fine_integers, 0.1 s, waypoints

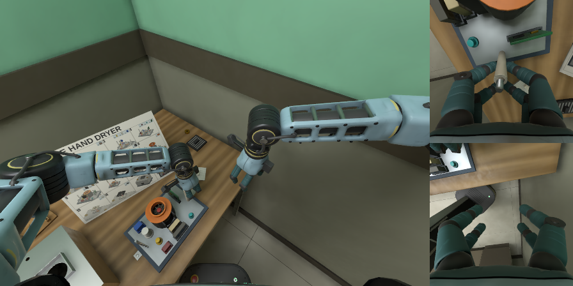R 384 -100 1070, 0 0 -100, 70 -71 0, 58, tips 18 -38 130, 19 37 131, -19 37 131, -19 -37 131. L 410 100 906, -2 -2 -100, 78 62 -3, 9, tips 18 13 131, 19 -13 131, -19 -4 128, -19 8 129. Base. Camera 131 0 1543, 63 0 -78, 1 -100 0
38372,-10004,107034,29037,11926,-4,5838,1822,-3764,13047,1857,3693,13066,-1857,3715,13063,-1857,-3723,13074,40988,9974,90568,-13570,-28227,474,935,1813,1269,13070,1857,-1286,13067,-1857,-383,12841,-1857,756,12876,0,0,0

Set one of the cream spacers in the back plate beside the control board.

38371,-9958,107041,29052,11934,-31,5875,1818,-3759,13044,1857,3775,13065,-1857,3795,13064,-1857,-3823,13075,41010,9948,90619,-13571,-28227,478,1135,1813,1469,13070,1857,-1486,13067,-1857,-583,12841,-1857,956,12876,46,8,-1
